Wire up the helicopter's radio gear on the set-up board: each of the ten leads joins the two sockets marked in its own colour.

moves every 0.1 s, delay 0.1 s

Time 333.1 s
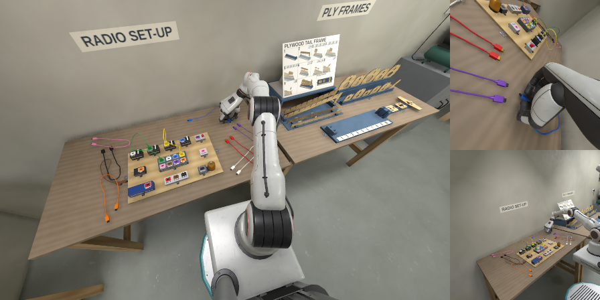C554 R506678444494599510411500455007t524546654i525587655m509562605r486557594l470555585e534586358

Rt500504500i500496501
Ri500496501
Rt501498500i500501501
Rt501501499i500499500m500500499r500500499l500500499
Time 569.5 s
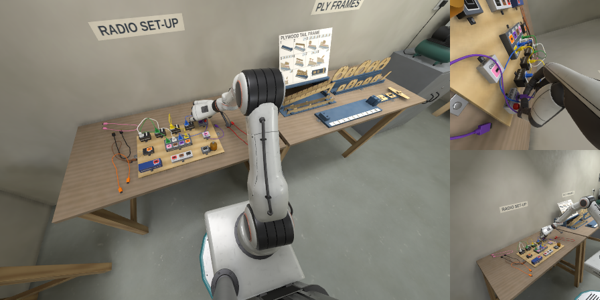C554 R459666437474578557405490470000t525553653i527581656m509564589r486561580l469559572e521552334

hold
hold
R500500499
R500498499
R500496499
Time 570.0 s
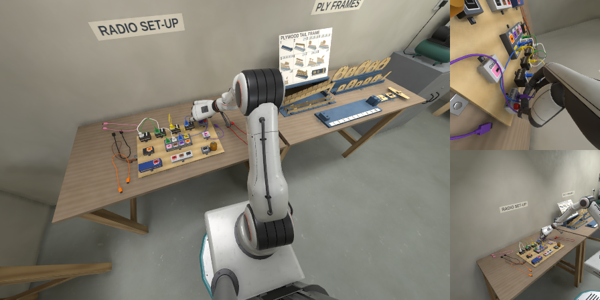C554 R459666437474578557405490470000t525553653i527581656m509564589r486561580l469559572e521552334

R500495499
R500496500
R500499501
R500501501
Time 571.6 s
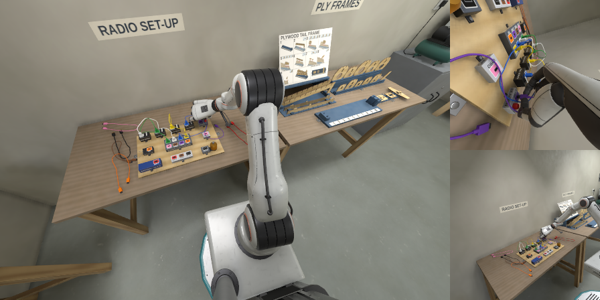C554 R458666437474578557405490470000t525553653i527581656m509564589r486561580l469559572e521552334

hold
R501500500
R501502500
R501502500
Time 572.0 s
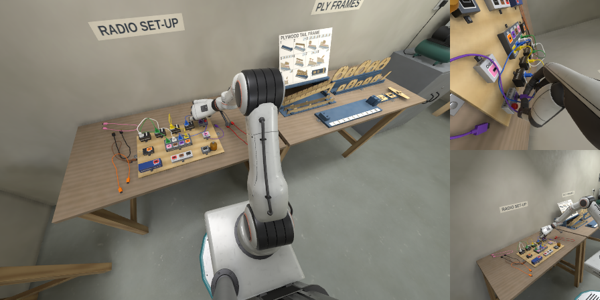C554 R458665437474578557405490470000t525553653i527581656m509564589r486561580l469559572e521552334

R501503499
R501503499
R501503499
R500503499
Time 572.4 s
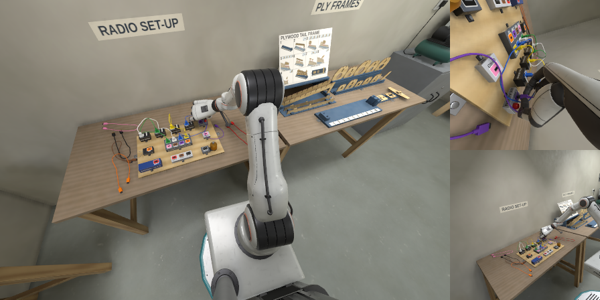C554 R458666437474578557405490470000t524553653i527581656m509564589r486561580l469559572e521553335

hold
hold
R500501499
R500498499
R500496499
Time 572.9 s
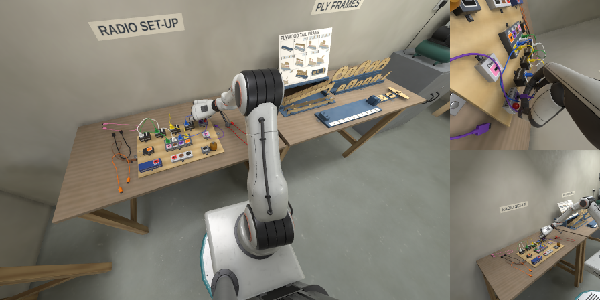C554 R458666437474578557405490470000t524553653i527581656m509564589r486561580l469559572e521553335

R501495499
R502497497
R504500496
R503501497
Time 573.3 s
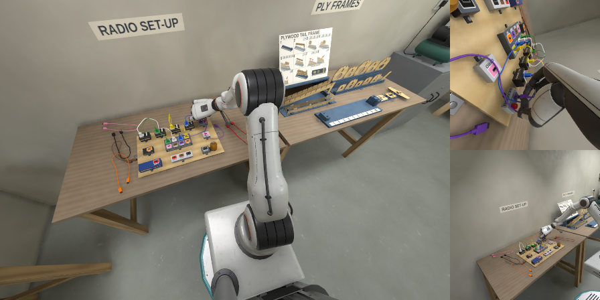C554 R459665437474578557405490470000t525553653i527581656m509564589r486561580l469559572e521552334

R502502499
R501503499
R500504499
hold
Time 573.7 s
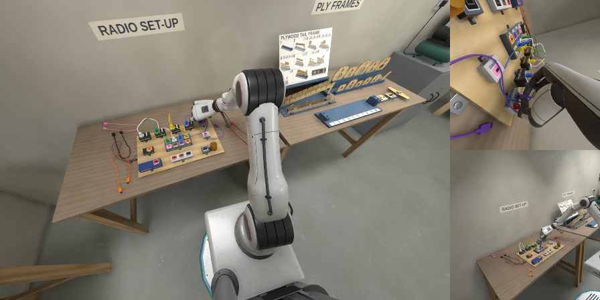C554 R459666436474578557405490470000t525553653i527581656m509564589r486561580l469559572e521552334

hold
R501503498502503503500
R502503498503505505500
R502503499500505503500
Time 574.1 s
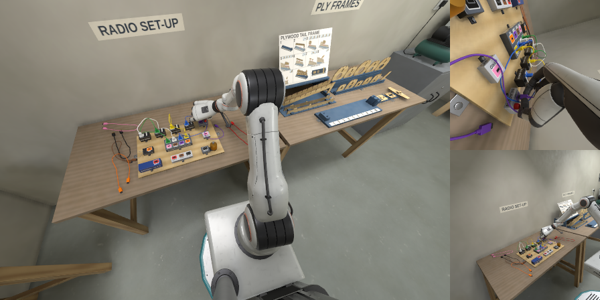C554 R459666436473577558405489472000t524553653i527581656m509564589r486561580l469559572e521552334

R501503500498503501500
R502503499499498503500
R503504498502493506500
R502505499504491503500
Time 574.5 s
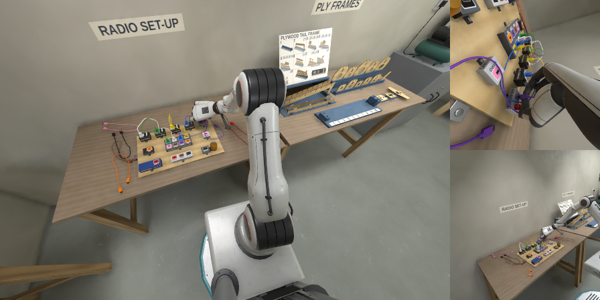C554 R459666437472576559405485474000t523553653i527581656m509564589r486561580l469559572e522552335

R501505499505492499500
R500506499503496496500
R499505500500500496500
R500505500498504499500
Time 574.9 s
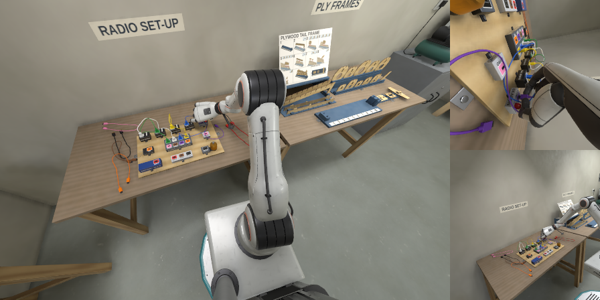C554 R459666436468573560407489464000t523553653i527582656m509564589r486561580l469559572e522553336

R501505500497505503500
R502505499498504503500
hold
R501505499
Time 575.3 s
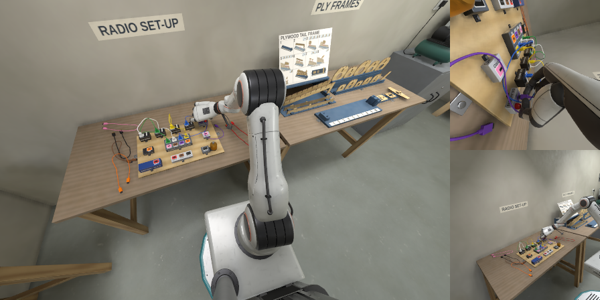C554 R459667437470575560406487469000t522554653i527582656m509564589r486561580l469559572e522552335

hold
R501505499500499501500
R501504499500495501500
R501503499499491501500
R501503500498491500500
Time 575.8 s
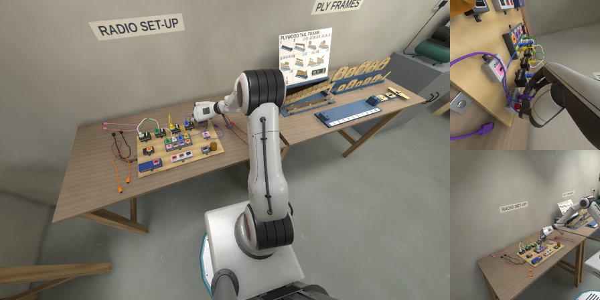C554 R459666436467575558407487465000t522553653i527581656m509564589r486561580l469559572e522554337

R501503500497494500500
R502503499496502501500
R502503499496509502500
R501503498499514504500
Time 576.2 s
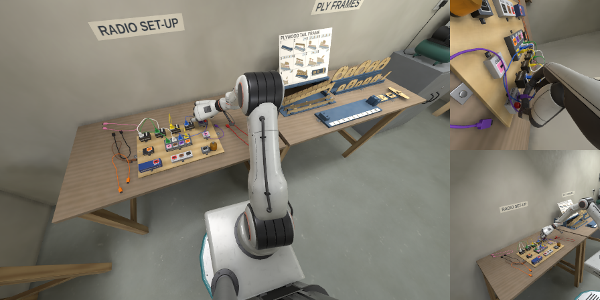C554 R459667436466577554408485463000t522553653i527581656m509564589r486561580l469559572e522555338

R501503497503515504500
R501504495506512501500
R501504495507508498500
R500504496505498495500
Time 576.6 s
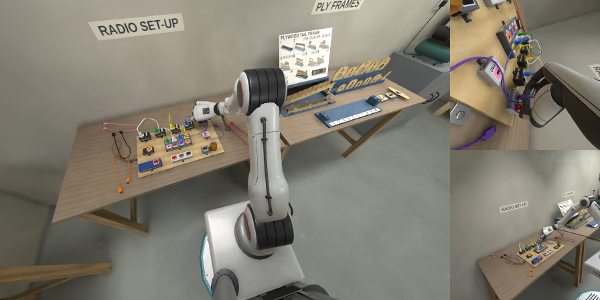C554 R460666437473574562404483479000t521553653i527581656m509564589r486561580l469559572e522551334

R500504498501488494500
R501504500498485498500
R502504501496488501500
R503505500496492502500
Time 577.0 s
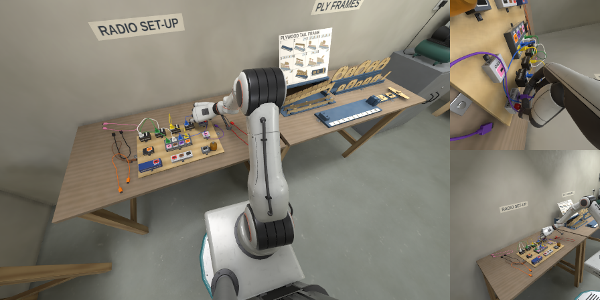C554 R459666436469574560407489465000t522553653i527582656m509564589r486561580l469559572e522553336

R502507500497495502500
R502508499499499502500
R502508499500502501500
R502508498500503501500
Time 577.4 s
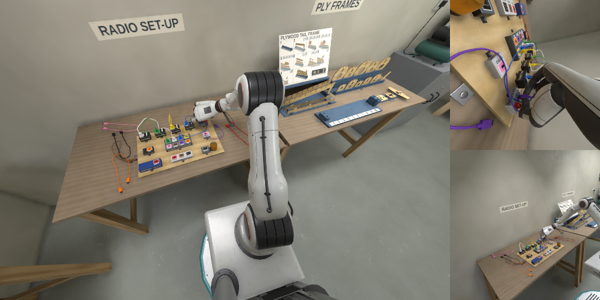C554 R459667436464575556409486460000t522554653i527582656m509564589r486561580l469559572e523555338

R502508498500503501500
hold
hold
hold
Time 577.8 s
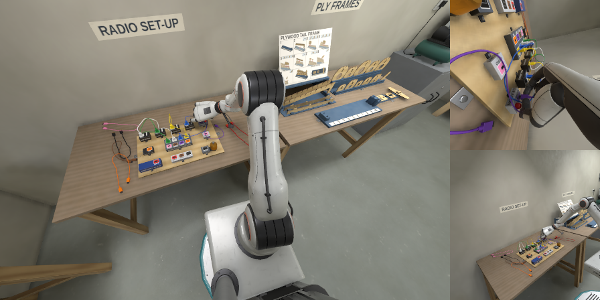C554 R459667437466575557408486464000t521554653i527582656m509564589r486561580l469559572e522554337

R502506498
R501504498500501501500
R501503498502502503500
R502503497504503505500
R502504497506499503500
R502504497506495500500
